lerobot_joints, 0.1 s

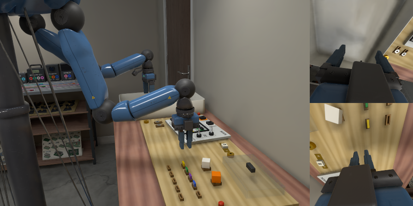R joints 46 10 102 0 -112 73, 361 -510 64, 0 0 -100, -87 50 0, 19. L joints -20 39 69 0 -108 0, 616 20 134, 0 0 -100, -34 -94 0, 94. Torso joints 738. Base. Camera -293 -1116 497, 62 74 -28, 76 -65 -4
{"right_j1.pos": 46.5, "right_j2.pos": 9.9, "right_j3.pos": 102.4, "right_j4.pos": 0.2, "right_j5.pos": -112.3, "right_j6.pos": 73.4, "right_grip.pos": 21, "left_j1.pos": -20.1, "left_j2.pos": 39.0, "left_j3.pos": 69.2, "left_j4.pos": -0.2, "left_j5.pos": -108.2, "left_j6.pos": 0.3, "left_grip.pos": 100, "t1.pos": 738.2, "forward.pos": 0.0, "left.pos": 0.0, "turn_left.pos": 0.0}

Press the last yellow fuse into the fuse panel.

{"right_j1.pos": 53.2, "right_j2.pos": 9.5, "right_j3.pos": 101.4, "right_j4.pos": -0.3, "right_j5.pos": -111.1, "right_j6.pos": 67.0, "right_grip.pos": 21, "left_j1.pos": -20.1, "left_j2.pos": 39.0, "left_j3.pos": 69.2, "left_j4.pos": -0.2, "left_j5.pos": -108.2, "left_j6.pos": 0.3, "left_grip.pos": 100, "t1.pos": 738.2, "forward.pos": 0.0, "left.pos": 0.0, "turn_left.pos": 0.0}
